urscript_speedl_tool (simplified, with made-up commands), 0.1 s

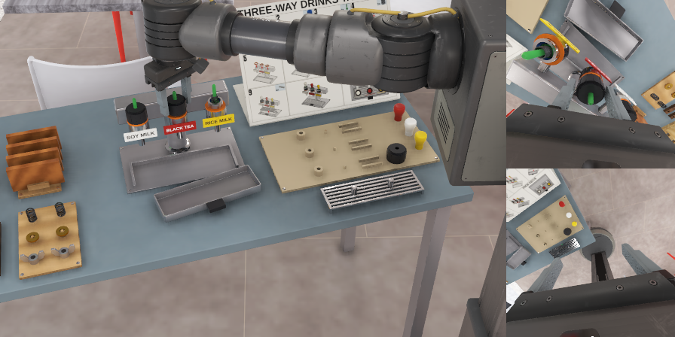R 475 684 1296, 0 100 0, 100 0 0, 110. L -201 939 1261, 0 100 0, -72 0 -69, 54. Base. Camera 1131, -2 67 74, 100 3 0

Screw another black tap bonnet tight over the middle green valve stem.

right: speedl(in_tool([0.000, 0.000, 0.000, 0.00, 0.00, 0.00]), a=5)
right: rq_move(0)
left: speedl(in_tool([-0.001, 0.001, 0.007, 0.00, 0.00, 0.00]), a=5)
left: rq_move(223)
set_base([0.000, 0.000, 0.00])
